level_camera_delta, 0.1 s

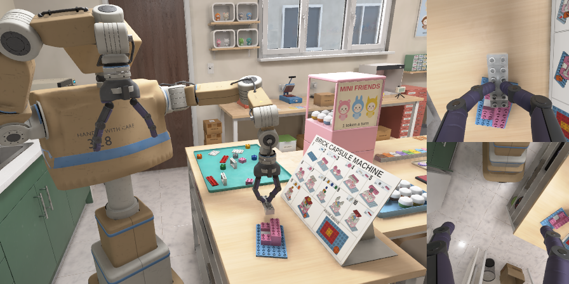R -225 210 661, 0 100 0, 79 0 61, 126, tips 0 -74 146, 0 74 147. L 168 531 883, 0 100 1, 100 0 9, 6, tips 0 11 146, 0 -12 147. Base. Camera 629, -1 33 94, 100 4 0

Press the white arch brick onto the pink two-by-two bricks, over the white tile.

R500500500 L489497456500513500494t500485493i500522489 B500500500
